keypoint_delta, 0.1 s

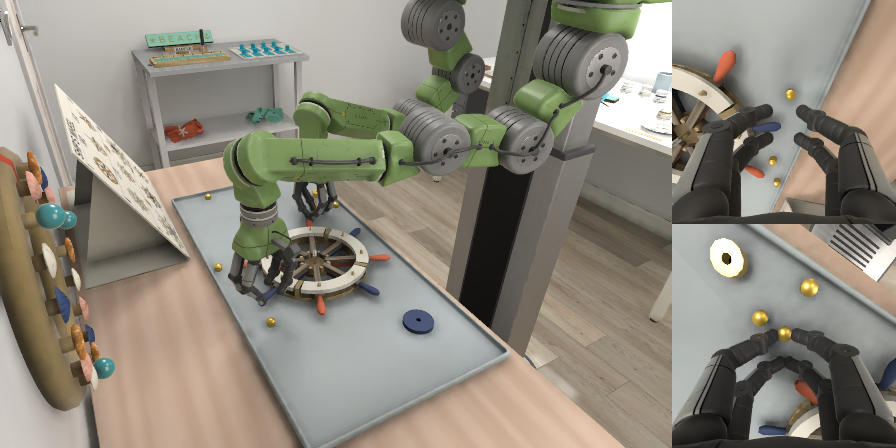R -40 609 1021, 0 100 0, 86 0 -50, 11, tips 18 -12 147, 18 15 147, -18 6 146, -18 -6 146. L -113 559 658, 1 100 0, -71 0 -71, 25, tips 19 21 146, 18 -20 147, -18 -20 147, -18 20 146. Base. Camera 630, 1 54 84, 100 -3 0

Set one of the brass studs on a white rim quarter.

R500494500511499493491499505t500505498i500492498m500494498r500507497 L500500500503500503497500497t500500500i500500500m500500500r500500500 B500500500
